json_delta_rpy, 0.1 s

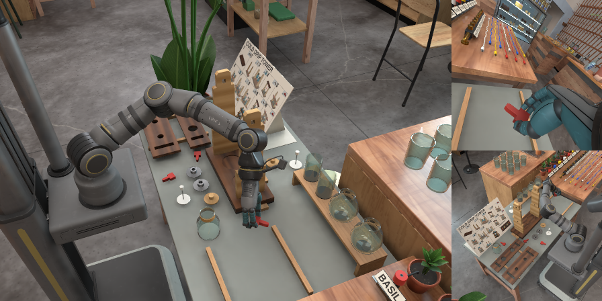R 446 -322 176, 16 -13 -98, -68 -74 -1, 20, tips 13 23 104, 17 55 106, 3 56 105. Base. Camera 169 -904 1011, 24 70 -67, 94 -34 -3

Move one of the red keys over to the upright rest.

{"arm": {"position": {"x": -10.5, "y": 1.6, "z": -21.8}, "rotation": {"roll": -0.3, "pitch": -0.1, "yaw": -3.1}, "grip": 0.07}}
